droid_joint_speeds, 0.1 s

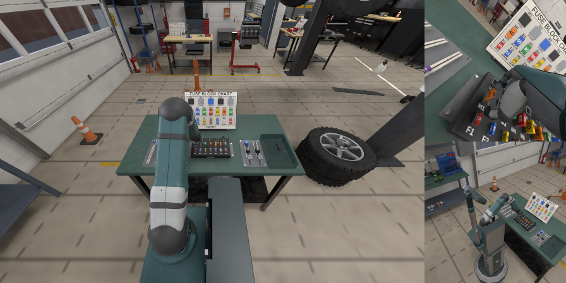R joints 92 45 105 -7 0, 56 -590 68, 0 -1 -100, -3 -100 1, 13, tips 17 27 106, 17 67 108, 7 45 63. Torso joints 745. Base. Head -90 47. Camera -60 96 817, 0 -69 -73, -100 0 0

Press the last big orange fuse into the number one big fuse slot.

[0.02, -0.14, 0.07, 0.07, -0.01, 0.90, -0.011, -0.092, 0.031, -0.021, 0.098, 0.030, 0.000, 0.000, 0.000, 0.001, 0.000, 0.000, 0.00, 0.00, 0.00]
